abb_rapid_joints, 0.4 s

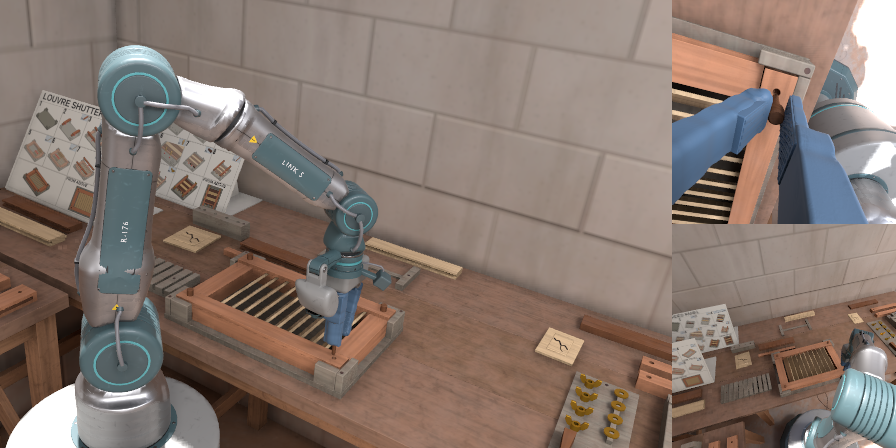R joints 62 0 126 -3 55 -130, 194 -323 105, -4 0 -100, -94 34 4, 12. Torso joints 27. Base. Camera -753 -432 761, 90 12 -42, 18 -98 10
MoveAbsJ [61.7,-0.4,126.0,-2.6,55.3,-130.4], vmax, fine, tool0;
g_MoveTo 12.4;
Set_torso [27.3];
Set_base [0.0,0.0,0.0];

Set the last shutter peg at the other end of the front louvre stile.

MoveAbsJ [60.8,1.2,126.5,-4.4,53.6,-128.3], vmax, fine, tool0;
g_MoveTo 7.4;
Set_base [0.1,0.1,0.0];
